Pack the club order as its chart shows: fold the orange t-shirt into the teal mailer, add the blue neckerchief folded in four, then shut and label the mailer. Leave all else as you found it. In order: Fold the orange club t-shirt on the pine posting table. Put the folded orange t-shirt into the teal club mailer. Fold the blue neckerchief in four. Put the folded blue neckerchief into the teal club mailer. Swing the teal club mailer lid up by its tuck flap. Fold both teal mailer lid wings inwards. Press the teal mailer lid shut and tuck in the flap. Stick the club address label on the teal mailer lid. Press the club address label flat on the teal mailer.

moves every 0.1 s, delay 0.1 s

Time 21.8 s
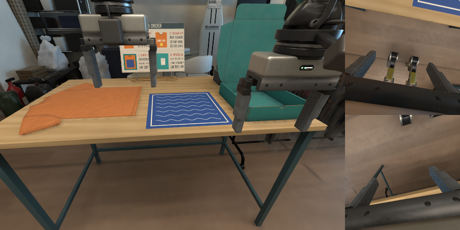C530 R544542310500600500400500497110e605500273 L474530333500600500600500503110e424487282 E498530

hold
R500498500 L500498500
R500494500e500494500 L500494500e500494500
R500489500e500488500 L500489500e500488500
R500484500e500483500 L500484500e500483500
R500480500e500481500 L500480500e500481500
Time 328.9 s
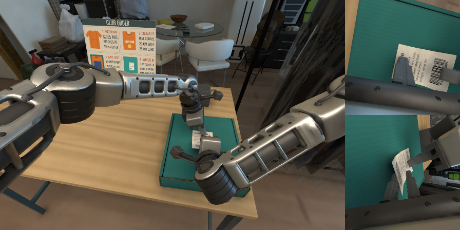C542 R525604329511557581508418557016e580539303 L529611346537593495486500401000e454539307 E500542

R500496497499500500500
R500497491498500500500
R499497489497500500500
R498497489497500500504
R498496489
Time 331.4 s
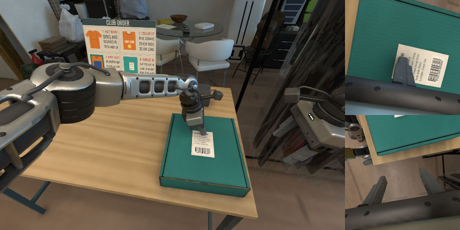C542 R571585312481597511514491599070e627527250 L529611346537593495486500401000e454539307 E500542

L500492495
L499492490
L498497485
L497499483
L498500484
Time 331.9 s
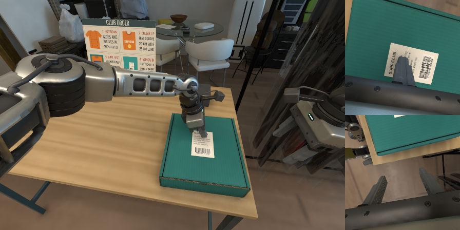C542 R571585312481597511514491599070e627527250 L528608342537593495486500401000e450535308 E500542

L498504487
L499508491
L499508497
L500506499
L500504500
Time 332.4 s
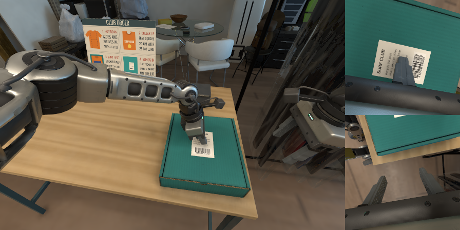C542 R571585312481597511514491599070e627527250 L527611336537593495486500401000e447534308 E500542

L500504500500500500515
hold
hold
hold
L500502500499500501514
hold
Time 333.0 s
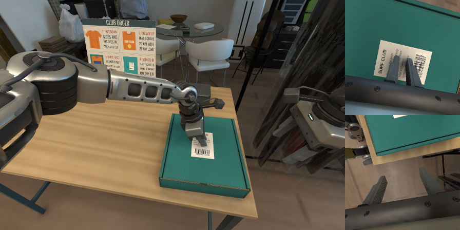C542 R571585312481597511514491599070e627527250 L527611336538593495486501401015e447534308 E500542

L500502500500500500515
hold
L500501500500500500515
hold
L500501500500500500515
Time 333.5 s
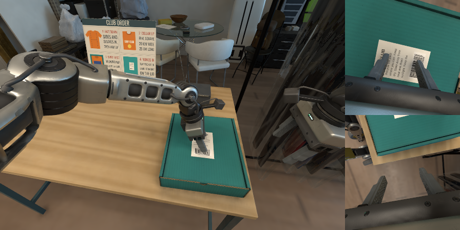C542 R571585312481597511514491599070e627527250 L527611336537593495486500401059e447534308 E500542

hold
L500501500499500500514
hold
hold
hold
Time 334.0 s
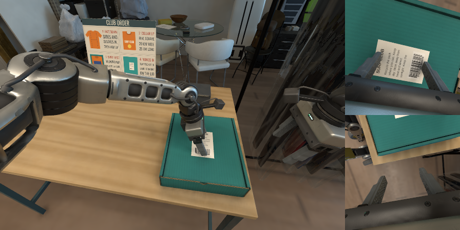C542 R571585312481597511514491599070e627527250 L527611336537593495487500401087e447535308 E500542

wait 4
L497494501
L495488501
L494484501
L495484500
L497490500
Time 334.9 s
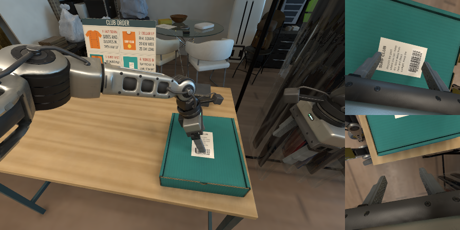C542 R571585312481597511514491599070e627527250 L525606336537593495486500401088e445532308 E500542

hold
hold
L502502498501500500480
L502505495502500500460
L502505495502500500500
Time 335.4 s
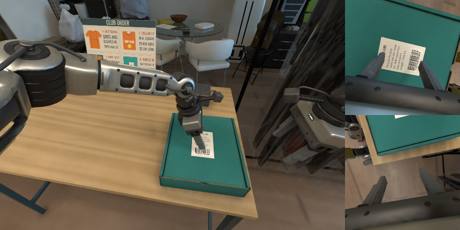C542 R571585312481597511514491599070e627527250 L525605336537593495487500401073e444530308 E500542

L502505495502500500481
L502505495
L502505495502500500500
L502505496
L501505497
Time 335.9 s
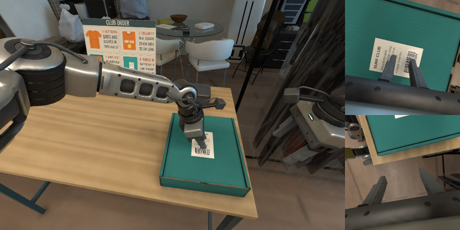C542 R571585312481597511514491599070e627527250 L526608333537593499486504401028e444529308 E500542

L501506497
L502506497
L501505498
L500505500
L500504500
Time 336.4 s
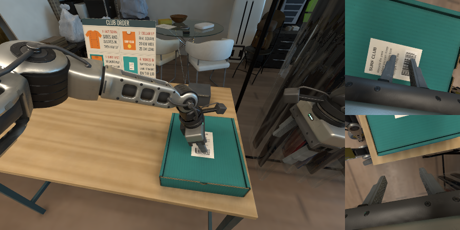C542 R571585312481597511514491599070e627527250 L527611332537593499487504401028e445531308 E500542

L500504500
hold
hold
hold
L500503500498500500500
L500503500496500500500
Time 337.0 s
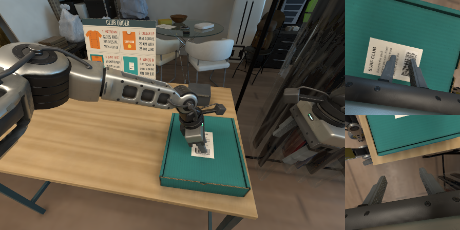C542 R571585312481597511514491599070e627527250 L527612332537593499487504401028e445531308 E500542

L500503500496500500500
L500502500497500501500
L500503500498500501500
hold
hold
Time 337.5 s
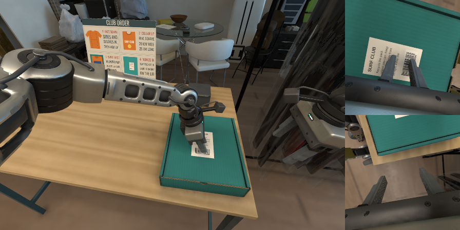C542 R571585312481597511514491599070e627527250 L527612332537593494487499401028e446533308 E500542

L498498500499500500506
L497493500499500500512
L496489501500500500500
L494487500500500500510
L484482500501500501500
L472478501503500503510
